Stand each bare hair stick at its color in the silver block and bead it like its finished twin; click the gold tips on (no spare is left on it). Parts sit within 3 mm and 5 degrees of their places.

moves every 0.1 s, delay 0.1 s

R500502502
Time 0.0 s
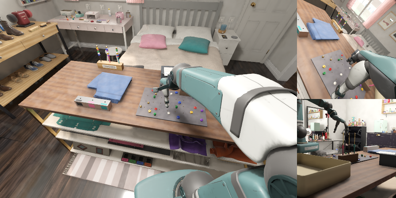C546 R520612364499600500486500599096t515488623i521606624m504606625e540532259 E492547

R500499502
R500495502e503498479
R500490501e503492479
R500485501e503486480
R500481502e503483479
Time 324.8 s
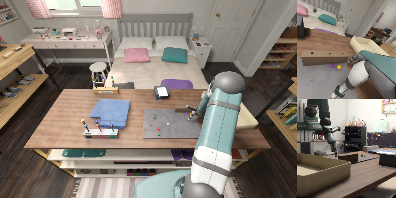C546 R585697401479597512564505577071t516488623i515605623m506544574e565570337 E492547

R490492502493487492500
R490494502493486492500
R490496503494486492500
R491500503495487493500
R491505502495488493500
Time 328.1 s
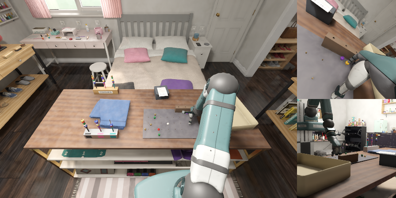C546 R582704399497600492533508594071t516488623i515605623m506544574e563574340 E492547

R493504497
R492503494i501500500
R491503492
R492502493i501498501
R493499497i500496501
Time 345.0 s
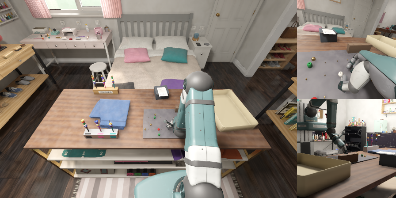C546 R540705387460586531562500578014t517526606i517568608m506543574e544576345 E492547

hold
hold
hold
R490507507499498500500
R485513512499497500500
R488516511500497500500
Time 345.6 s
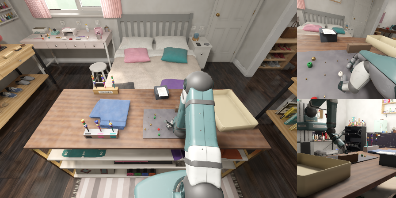C546 R538707388460587530561501579014t517526606i517568608m506543574e542578347 E492547

R493516505
R496512502
R497508502500500500500
R498505502
hold
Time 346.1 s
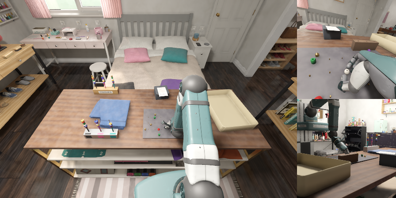C546 R536712390460587530559500580014t517526606i517568608m506543574e542582349 E492547

hold
Rt500504500i500495500
hold
Ri501495500
R497503501t500503500i501495500
Ri501495500
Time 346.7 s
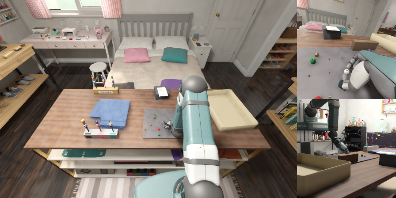C546 R536712390460587530559500580009t518530606i518564608m506543574e542582349 E492547

Rt500502500i500495500
Rt500503500i499500500
Rt500503500
Rt500503500i500501500
Rt500503500
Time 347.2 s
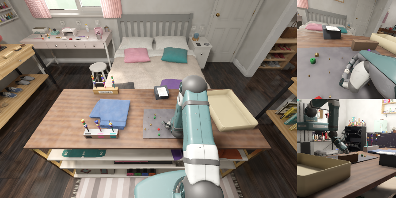C546 R536712390460587530559500580004t518533606i518562608m506543574e542582349 E492547

Rt500499499i500498499
Rt500502498i501496498m500500498
Rt500504497i501493497m500500497
Rt500506497i501493497m500500497
Rt501505498i501493497m500500497
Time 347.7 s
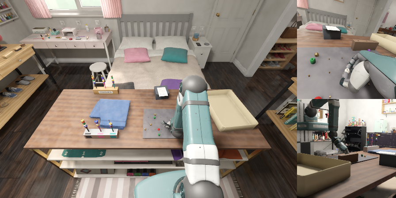C546 R536712390460587530559500580002t518535605i518561607m506543571e542582349 E492547

Rm500500497
Rt501504499m500500497
Rm500500497
Rm500500497
R497500501m500500497
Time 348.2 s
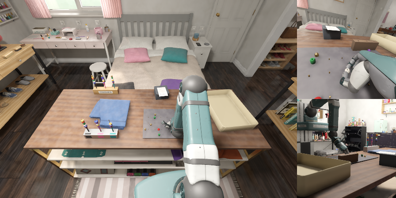C546 R536712390460587530559500580001t518535605i518561607m507543568e542582349 E492547

R497489501
R494476500500499500500m500501497
R483468498500497500500
R471468496500494500500t500502500i501496499
R460473494500491500500t500501500i501497499m500501500
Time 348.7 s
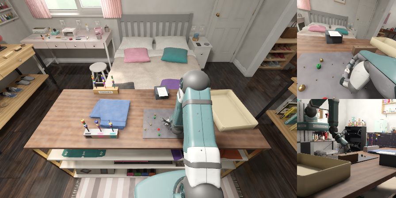C546 R530699388458586528556500583002t518535606i518560607m507544563e538570342 E492547

R454479491500489500500t500502499
R451482491500488500500t500504498i500496498
R450483491500488500500t500505498i500495498
R450483491500488500500i501494497m500500499
R451483491499488500500t501506498
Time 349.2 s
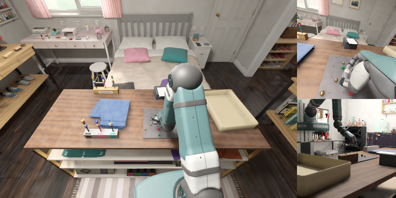C546 R508689383454587520539500592003t518534606i518559608m507545564e527561335 E492547

R452483491499488501500t501506497i501494497
R452482491500488501500t501507497i501494497
R453482491500488501500
R453482491500488501500
R454482492499489501500
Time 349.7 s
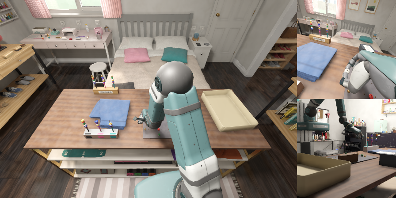C546 R479677376451587508516500599002t518534606i518559607m507545563e515552322 E492547

R454482492499489501500
R455482492500489501500
R456483493500489500500
R458483494499490500500
R461484495499491501500
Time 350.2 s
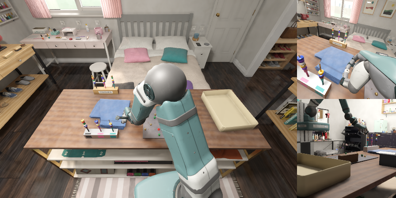C546 R456668370450587499498500600002t518534606i518559607m507545563e509549314 E492547

R471488497500493501500
R482492499500495501500
R491496502t501506498
R497498504500498501500t500503499i500497499
R501500505m500500501
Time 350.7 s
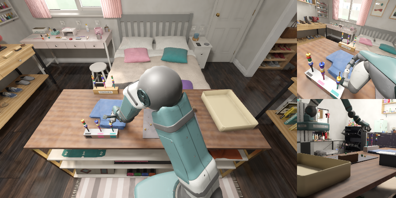C546 R443662367450587495489500599002t518534606i518559607m507545563e506547309 E492547

hold
Rm500500502
hold
R505502506
R503503507499499500500
R501504507
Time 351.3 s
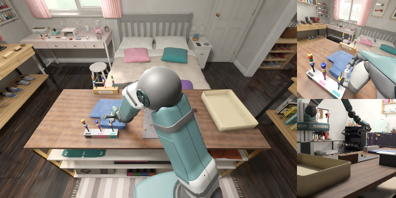C546 R442662366450586494488500599003t518534606i518559608m507545565e505547309 E492547

R500504507
R500503507
R500503508500499500500
R500503508
R501504507500499500500
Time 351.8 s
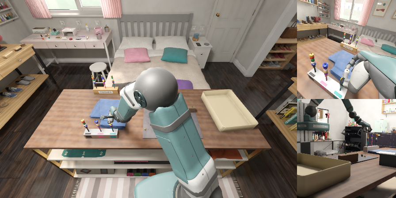C546 R438664367450587493487500599003t518534606i518559608m507545565e503549310 E492547

R502505507
R503505507
R504506507
R504507507
R505507506
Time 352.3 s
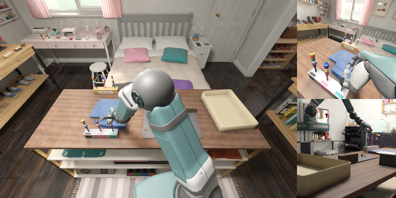C546 R437666367450587493486500599003t518534606i518559608m507545565e502550311 E492547

R505507506
R505507507
hold
hold
hold
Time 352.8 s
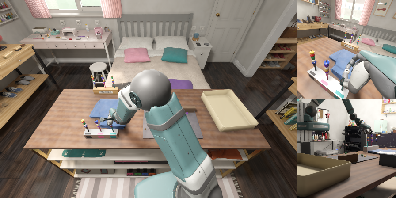C546 R437668367450587493486500599003t518534606i518559608m507545565e501552312 E492547

R506509506
R507517505
R507520505
R506517506
R506511506
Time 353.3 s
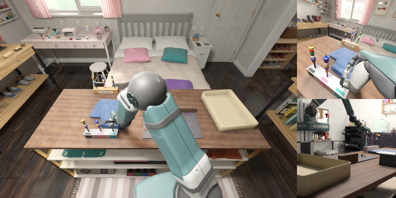C546 R438675366450587493486500599003t518534606i518559608m507545565e498556315 E492547

hold
hold
hold
R505500507t500502499i500498499
R505496507t500501500i500499500
R506485506t500498500i500502500
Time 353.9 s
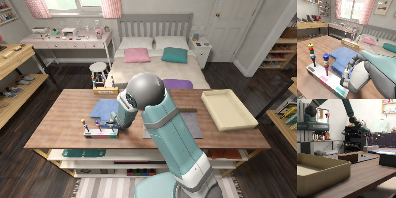C546 R438675366450587493486500599003t518534606i518560608m507545565e498555315 E492547

R508474506t500495501i500504500
R517470506500501500500t500492501i499508499m500499502
R529476506500503500500m500499505
R541496505499505501500t499497499i499504500m500499507
R549517504499507501500t500500499m500500506
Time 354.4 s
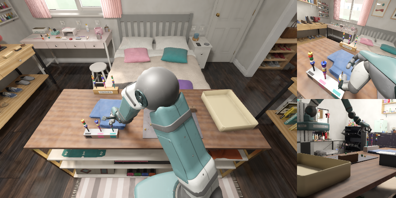C546 R443663366450587495489500599013t518527607i517567607m507544567e506547309 E492547

R552528504499508500500m500500505
R552529504500508500500
R553529503500509500500
R554528503500509500500
R553528503500510500500
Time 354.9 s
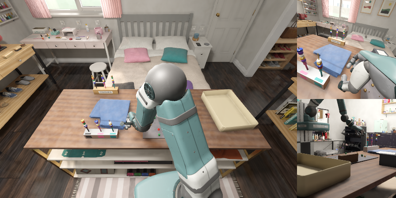C546 R470676365449586503506500600014t517527606i517568608m507544574e511551319 E492547

R553528502499510500500
R553529502499511500500
R553529501500511500500
R552529501500512500500
R551528501500513500500
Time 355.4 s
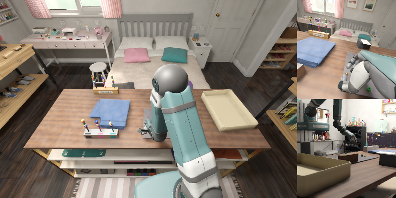C546 R496691364451586513526500597014t517527606i517568608m507544574e518562334 E492547

R549527500500513500500
R546526499500512499500
R537521499500510499500
R526515500500507499500
R516510501500504499500
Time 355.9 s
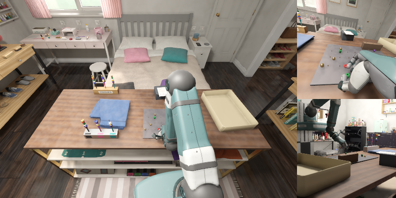C546 R518703364455586523546500589014t517527606i517568608m507544574e530575345 E492547

R509507501500503500500
hold
hold
hold
hold
hold
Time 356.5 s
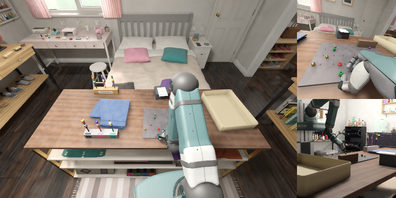C546 R522705364456586525549500587014t517527606i517568608m507544574e532576346 E492547

R500502501
R501502501
hold
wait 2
R492507506499498500500
R486513509499496500500
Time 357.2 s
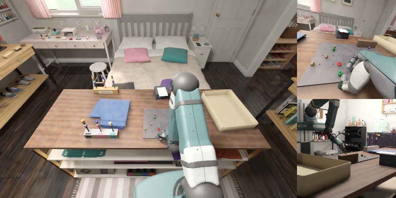C546 R521705364456586524548500588014t517527606i517568608m507544574e531577346 E492547

R488516507500497499500
R495516504
R499512502500500500500
R499508501500500500500
R499505501
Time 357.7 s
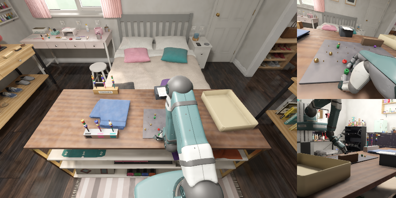C546 R518712366455587523545500589014t517527606i517568608m507544574e529583349 E492547

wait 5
R500502501
hold
R500502501
hold
hold
Rt500505500i501495500
hold
Rt500504500i501495500
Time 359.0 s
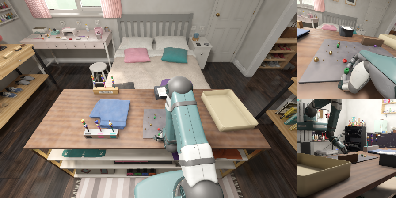C546 R518712366455587523545500589009t517530607i518564608m507544574e529583349 E492547

Ri500495500
Rt500501500i500495500
Rt500497500i500495500
Rt500496500i501495500
Rt500501499i500498499
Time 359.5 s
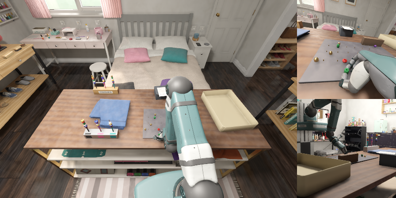C546 R518712366455587523545500589006t517530607i518559608m507544574e529583349 E492547

Rt501506498i501497497m500500497
Rt501509497i501496496
Ri501495497m500500497
Rt500506498i501493497m500500497
Rm500500497
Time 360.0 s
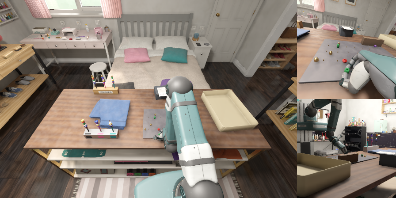C546 R518712366455587523545500589003t518533606i519558607m507544571e529583349 E492547

Rm500500497
Rt500503499i501495498m500500497
R500494501t500501499i501497498m500500497
R499481501m500500497
R492470502500498500500m500501498
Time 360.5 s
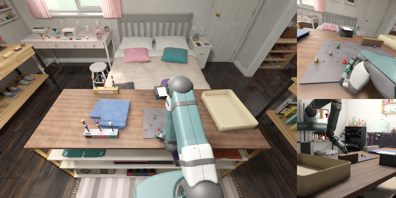C546 R518708366455587523545500589003t518533606i519558608m507544566e529579347 E492547

R478465503500494500500
R465467503500490500500
R457473503500488500500i500496498
R453476503500487500500t499502499i500495498
R452477504499487500500t500503499i501494498m500500499
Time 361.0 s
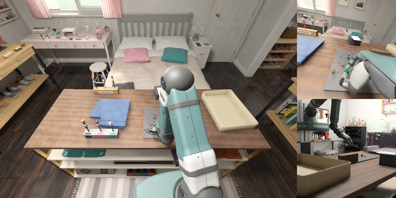C546 R500690366452587515529499596003t518533606i518558607m507545565e519561333 E492547

R453478504499488500500t499504498
R453478504500488501500i502493497
R453477504500489501500t500505497i501492496m500500499
R453477504500489501500
R454477505500490501500
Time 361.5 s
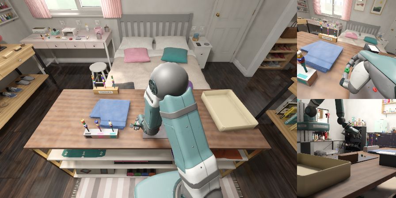C546 R473677367450587504508500600003t518533606i518558608m507545563e511551319 E492547

R455477506499490501500
R456477505499491500500
R458478505500491501500
R465481506500493501500
R475486506500495501500
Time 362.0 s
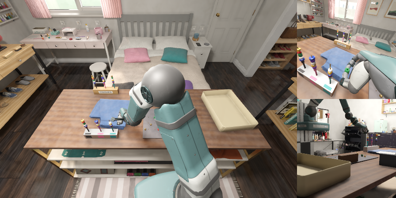C546 R449665367450587496493500600002t518534606i518558608m507545563e507547310 E492547

R486492506500496501500
R494496506t500504498i501494497
R499499506t500501499i501496498
R502500506499499500500
Ri501496498m500500501
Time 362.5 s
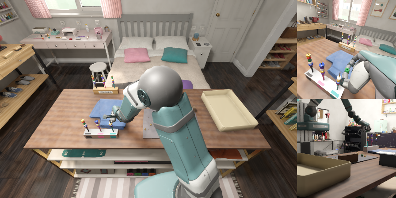C546 R443662367450587495489500599003t518533606i518558608m507545563e506547309 E492547

Rt499501499
Rm500500502
R505502507
R503503507
R501504507500499501500
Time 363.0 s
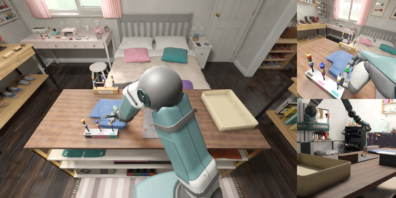C546 R442662367450587494489500599003t517533606i519558608m507545565e506547309 E492547

R500504506
R500503506499499500500
R501502507499499500500
R501502507
R500503507500498501500
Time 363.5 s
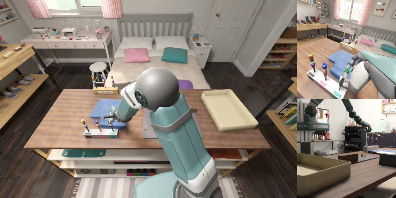C546 R439663367450587494488500599003t517533606i519558608m507545565e504548310 E492547

R501504507
R502505507
R503505507
R504506507
R505506507
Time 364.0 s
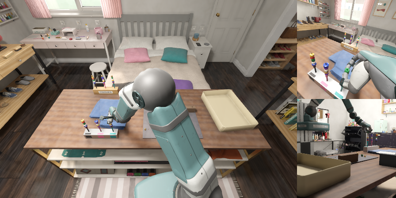C546 R438665367450586493487500599003t517533606i519558608m507545565e502550311 E492547

R505506506
R505507506
R506507507
R506505507
R505503507
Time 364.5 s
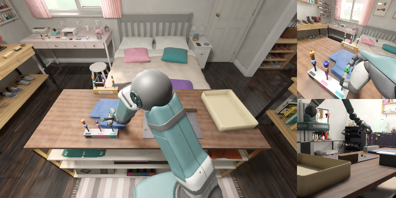C546 R438668367450586493487500599003t517533606i519558608m507545565e501551312 E492547

hold
hold
hold
hold
R506509506
R507516506
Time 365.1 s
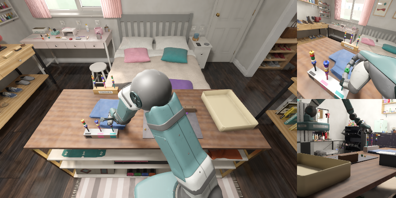C546 R437668367450586493487500599003t517533606i519558608m507545565e501552312 E492547

R506513506
hold
hold
R506502507
hold
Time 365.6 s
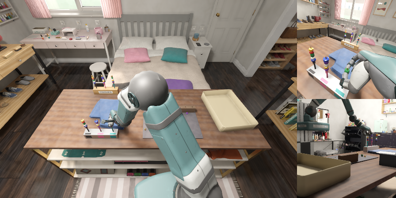C546 R438672367450586493487500599003t517533606i519558608m507545565e499554314 E492547

hold
R506499507i500498499
R506498507t500501500i500499500
R506498507t500498500i500502500
R505496506t500495500i500504500
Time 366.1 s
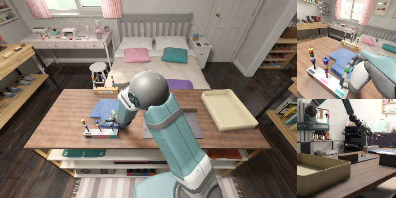C546 R438671367450586494487500599004t517533607i518559609m507545565e500553314 E492547

R505485506t499492500i499508499m500500502
R508477507500499499500i499508499m500499505
R522486510500498495500t500498500i499505499m500499507
R536503513501498492500i500501500
R543520514501498491500m499500504
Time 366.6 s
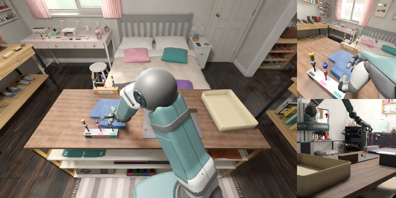C545 R443664368455589494486500599015t517526607i517567607m507544571e505548311 E492547

R544530514501497490500t500501500
R545534513501496489500t500501500m500500502
R545534513502496489500m500500501
R546535513502496490500
R545535513502496490500
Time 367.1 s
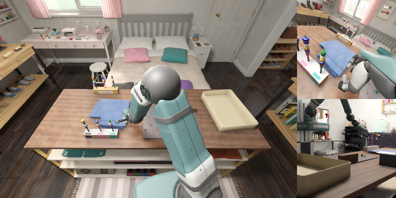C546 R464680372473596495480500598013t517527606i518567608m506544574e508554321 E492547

R545536512502495489500
R544535512502495489500
R543534511503495490500
R541532510503495491500
R533525508502496493500
